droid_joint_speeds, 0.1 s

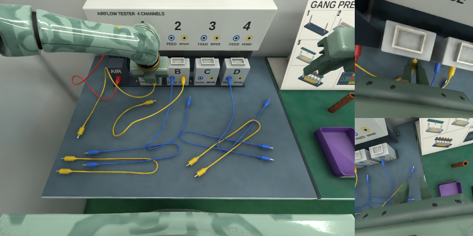R joints 130 74 -117 123 -123 89 -157, 471 -344 213, 35 0 -94, 0 -100 0, 26. L joints 101 19 -113 87 92 -72 97, 581 83 59, 34 0 -94, 0 -100 0, 12. Torso joints 288. Base. Head 0 59. Camera 153 0 508, 52 0 -86, 0 -100 0

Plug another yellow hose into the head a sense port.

[0.01, 0.01, 0.00, 0.01, 0.00, 0.01, 0.00, 0.76, -0.03, -0.03, 0.02, -0.11, 0.02, 0.02, -0.09, 1.00, 0.000, 0.000, 0.000, 0.00, 0.00, 0.00]
